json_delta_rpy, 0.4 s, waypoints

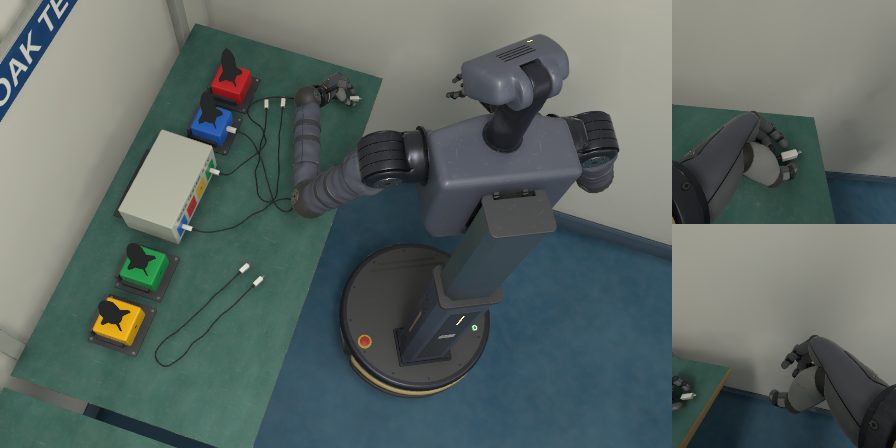R 452 -79 143, 32 56 -76, 87 -50 -1, 23, tips 15 21 125, 15 73 125, 6 44 74, -10 40 66, -21 40 59. L 533 189 20, -6 -64 -76, -100 10 0, 16, tips 15 -25 125, 15 -68 126, 6 -44 74, -10 -40 66, -21 -39 59. Base. Camera -563 477 1635, 39 -10 -91, -14 -99 5

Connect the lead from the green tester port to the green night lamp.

{"right": {"position": {"x": -0.1, "y": 0.1, "z": 0.1}, "thumb": {"thumb_x": -0.1, "thumb_y": 0.1, "thumb_z": 0.0}, "index": {"index_x": -0.2, "index_y": 0.0, "index_z": -0.1}, "middle": {"middle_x": 0.0, "middle_y": 0.0, "middle_z": 0.1}, "ring": {"ring_x": -0.1, "ring_y": 0.0, "ring_z": -0.1}, "little": {"little_x": 0.4, "little_y": 0.0, "little_z": 0.2}}, "left": {"position": {"x": 1.6, "y": -0.2, "z": -9.2}, "rotation": {"roll": 0.5, "pitch": 0.0, "yaw": 0.0}, "grip": 0.02, "thumb": {"thumb_x": 1.3, "thumb_y": -11.8, "thumb_z": -2.9}, "index": {"index_x": 2.0, "index_y": 12.6, "index_z": -3.1}, "middle": {"middle_x": 0.0, "middle_y": 0.0, "middle_z": -2.3}, "ring": {"ring_x": 0.0, "ring_y": 0.0, "ring_z": -2.2}, "little": {"little_x": 0.2, "little_y": -0.1, "little_z": -0.4}}}
